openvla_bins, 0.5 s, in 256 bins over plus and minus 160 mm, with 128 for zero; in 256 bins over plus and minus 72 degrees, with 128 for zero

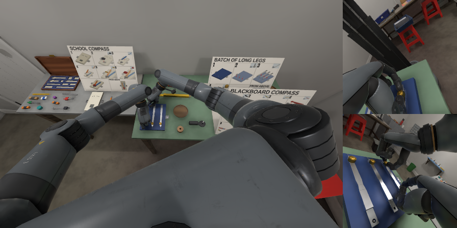R -126 -66 804, -12 54 83, -84 39 -37, 0, tips 35 77 94, 29 110 121, 6 40 65, -13 38 59. L -168 60 731, 0 48 88, -30 -84 46, 2, tips 17 -32 107, 25 -57 109, 6 -45 64, -14 -43 56. Base. Head -24 61. Camera 695, 0 -48 -88

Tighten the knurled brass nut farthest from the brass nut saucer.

128 128 128 128 128 128 0 128 128 128 128 128 128 128 128 128 128 128 128 127 130 127 128 158 183 0 128 128 128 128 128 128 128 128 128 128 128 128 128 128 128 128 128
